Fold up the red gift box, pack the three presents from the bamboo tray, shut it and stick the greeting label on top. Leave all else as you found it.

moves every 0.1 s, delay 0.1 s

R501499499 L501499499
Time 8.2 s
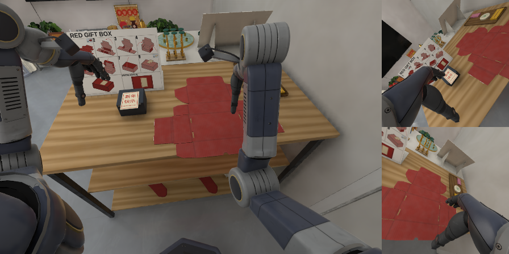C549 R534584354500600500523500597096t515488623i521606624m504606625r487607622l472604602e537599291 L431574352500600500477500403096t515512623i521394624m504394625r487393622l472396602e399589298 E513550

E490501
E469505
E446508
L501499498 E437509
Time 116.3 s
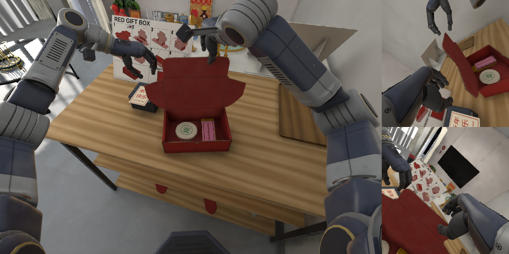C552 R513566372498594534479466592034t515522624i521571625m504571625r487572622l472574609e583569313 L460592386526596510407527475032t515477624i521430625m504429625r487429622l472427610e409569305 E497552

hold
hold
hold
R500507501 L507501498500501500500
R500515504 L513504498
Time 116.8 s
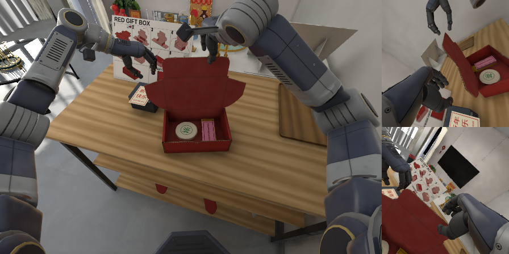C552 R513566373498594534479466592034t515522624i521571625m504571625r487572622l472574609e583569313 L460592386526596510407527475032t515477624i521430625m504429625r487429622l472427610e409570305 E497552

R500520506 L518506498499502500500
R500519507t500504500i500496500m500496500r500495500l500496500 L520507498499502500500
R500514504t500505500i500495500r500494500l500495500 L521508497499502500500
R500507501i500495500m500495500r500494500l500495500 L520508497499502501500
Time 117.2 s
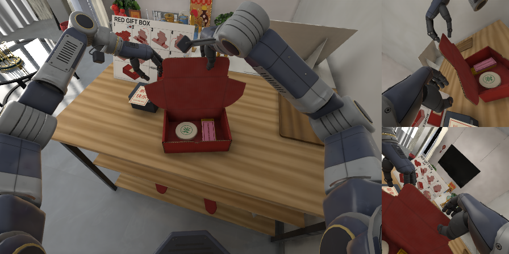C552 R513574375498594534479466592031t515524624i521570625m504570625r487569622l472572609e584575312 L468595385526596508406527478032t515477624i521430625m504429625r487429622l472427610e413572307 E497552

Rt500504500i500495500m500495500r500494500l500495500 L518506496499503501500
Rt500504500i500495500m500496500r500494500l500495500 L515506496499503500500
R500499499t500504500i500495500m500495500r500494500l500495500 L514506496499503500500
Rt500504500i500495500m500495500r500494500l500495500 L514506496499503500500
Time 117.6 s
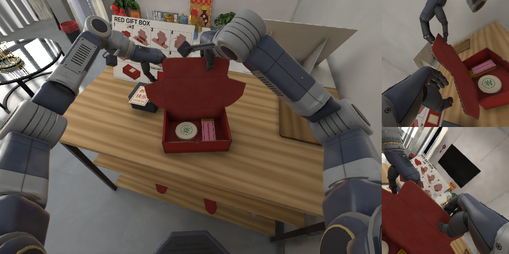C552 R513575376498594534479466592021t515528624i521564625m504564625r487563622l472567609e584575311 L474598384525597505405526481032t515477624i521430625m504429625r487429622l472427610e416572308 E497552

Rt500504500i500495500m500495500r500494500l500495500 L514506496499503500500
Rt500504500i500495500m500495500r500494500l500495500 L513506496499503500500
Rt500504500i500494500m500495500r500494500l500495500 L512504496498503500500
R500500497502500500500t500504500i500494500m500495500l500495500 L510503497498503499500
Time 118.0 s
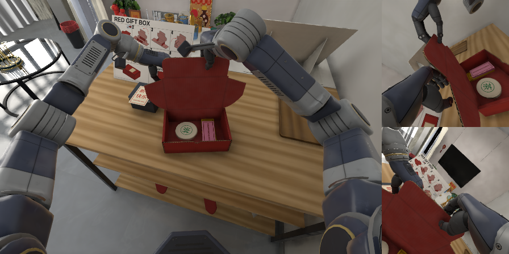C552 R512575376498594534479466592009t515533624i521557626m504558625r487555622l472560609e584575311 L481601383525597502404525485032t515477624i521430625m504429625r487429622l472427610e421573310 E497552

R501502491509500500500t500505500i500494500m500495500l500495500 L508501497498502499500
R501504485517500500500t500505500m500495500l500496500e514518487 L505500497497502500500
R501506482523500501500t500504498i500496498m500500499r500497500l501495500e516526481 L504499496497503500500
R502510481525500501500t501512496i499491496m500499499e515535475 L505499497498503500500
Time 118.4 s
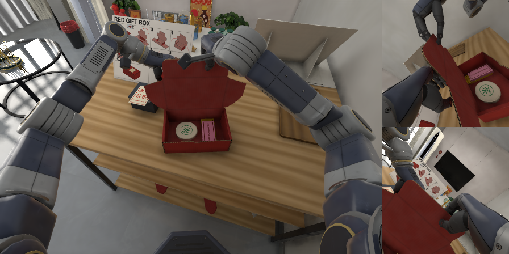C552 R513575372498586550479450584003t515536625i521555627m504552625r487551622l472554609e589582307 L484601382526596497404526488032t515477624i521430625m504429625r487429622l472427610e425572312 E497552

R502513483526500501500t502519492i499486494m500498498e513541469 L503500497
R501516485527500501500t501520492m500497498e510544464 L502500496499500500500
R501520487526500501500i498486494m500496498r501495498l501498499e507544459 L500500496
R501522490526500501500t500517493e507536460 L500500496
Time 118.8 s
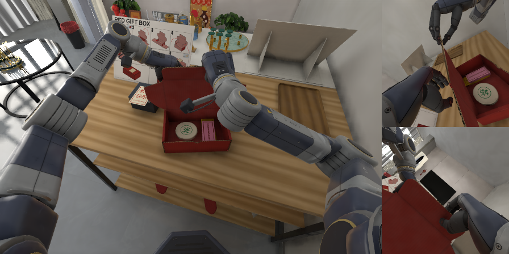C552 R513579367497560580480421558000t516540623i522554626m504552624r487550623l472552610e593600293 L485602381526596494404525489032t515477624i521430625m504429625r487429622l472427610e425572312 E497552

R500524493525500501500t500515495i498485494r501494497e505529464 L500500496
R500527495523500501500e501524469 L500500497
R500529497518500501500 L501500497
R500529499513499501500t501513495i499485494 L500500497
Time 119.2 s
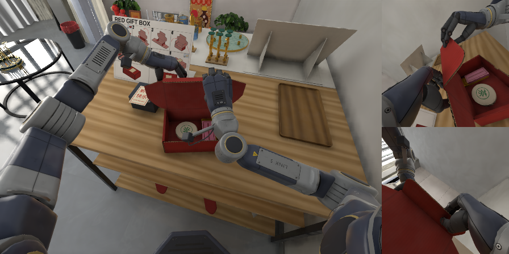C552 R513586364497527596482405526000t516541623i522555626m504552624r487549622l473550609e594609280 L485602380526596494404525489032t515477624i521430625m504429625r487429622l472427610e424573312 E497552

R499524498506500501500t500507497i499494497m500498499r501499499 L500499497
R499518496498500502500t499502499i499500500m500501500r500501501
R499518497491500502500t499500499i499501500m500501500r500502500l500502500 L500500499
R500518500487500501500t499499499i500500499m500500499r500501499l500503500
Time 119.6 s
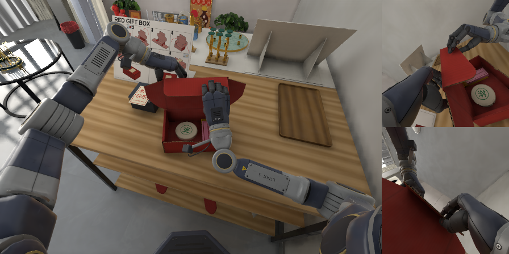C552 R513592362496518598484403517003t517539624i522558627m503556625r487551623l473550609e593611278 L485601379526596494404525489032t515477624i521430625m504429625r487429622l472427610e423573311 E497552

R500516503486500500500t500499499i500499498m501498498r501501498l500505500
R500516504486500499500t500503499r501501499l500505500
R500516505487500499500t499495499i499505498m501501497r501510498l499515501
R499516507488500499500t499500499i499497497m502493496r501506498l500508500
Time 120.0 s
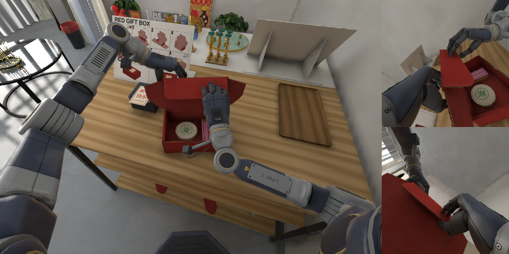C552 R514598362496536593484408535016t516533624i522565627m503564627r487557623l473556609e593613276 L485602379526596494404525489032t515477624i521430625m504429625r487429622l472427610e423573311 E497552

R500510507490500499500t499490500i499507498m501506498r501510499l500509500
R500508507491500500500t500494500m501506499r501508500l500508500
R501507507492500500500t500495501i500504499m500506501r500506500 Lt501500501
R501506506494500499500
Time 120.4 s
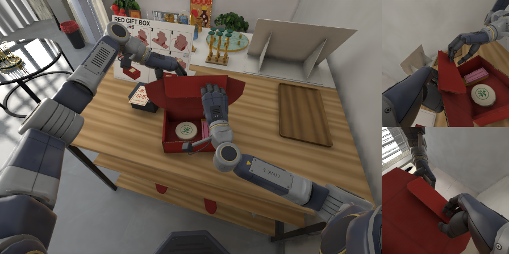C552 R513602365496547588484413546027t515526624i521570624m504567624r488567622l473566609e592613276 L485602379526596494404525489032t515477624i521430625m504429625r487429622l472427610e423573311 E497552

R500504505496500499500
R500502503i500498501
R500501501499500500500m500500501
Ri500498501
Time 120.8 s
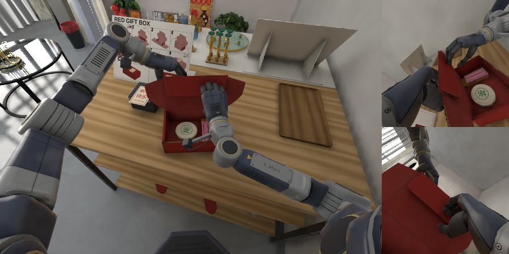C552 R513604367496553585483416551031t515524625i521571624m504569625r487570621l473571609e592612278 L485602379526596494404525489032t515477625i521430625m504429625r487429622l472427610e423573311 E497552

Ri500498501
Li501500500
Rt500499500m500502500r500501500l500502500
R501497495 Lt500500499
R501492489i500501500m500501500l500501500
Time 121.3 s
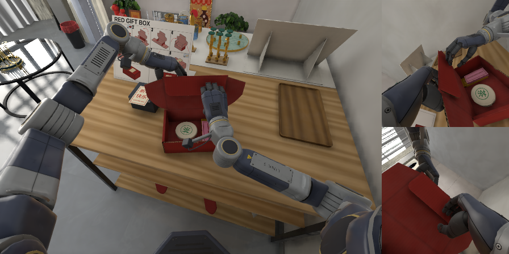C552 R513604366496553585483416552030t515524625i521569626m504570625r487570621l473572609e592612278 L485602379526596494404526489032t515477625i521430625m504429625r487429622l472427610e423573311 E497552

R501484485 L498497500501499500500e497495500
R501478482501501500500m500501500 L494494501502497500500e492496498
R501473481502501500500t500499500i501503500m500501500r500501500l500501500 L485486505503491500500
R501470481502500500500i501503500e502496505 L474478509504485498500i499500500
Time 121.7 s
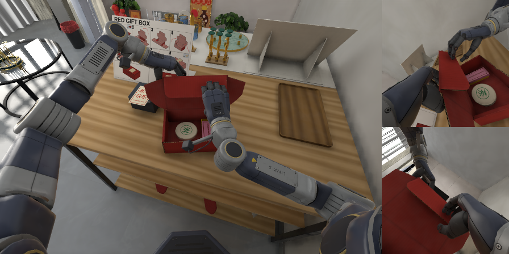C552 R514598361496553585484416551031t515524625i521570625m504570625r487571621l472573609e592612277 L484601379526596496404525487032t515477624i522430625m504429625r487429622l472427610e421572310 E497552

R503470478500499501500e505494504 L465475508502480495500
R506473474497498502500i500499500m500499500l500499500e506494500 L461476505497477492500
R515479481491497505500r500499500l500499500e513491498 L460478502493476489500
R523486494484495508500e522482497 L461480499492476487500
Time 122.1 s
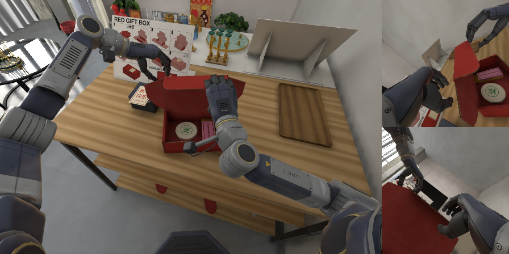C552 R516585350493555583485417553033t515523625i522572625m504571625r487572621l472573609e597609277 L469590384534594505416533457032t515477624i521430625m504429625r487429622l472427610e405575301 E497552

R527491504480493510500e529474496 L468484498490478488500
R527493508480493510500e532467494 L477489496489481491500
R527495510479493510500 L485494495487482493500
R527495510478492510500 L492497493485483493500
